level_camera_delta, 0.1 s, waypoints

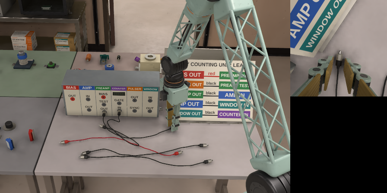R 151 1055 1243, 4 100 2, 43 0 -90, 28. Camera 1087, 1 58 81, 100 -2 0

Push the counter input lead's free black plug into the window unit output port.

R500506500500500500472
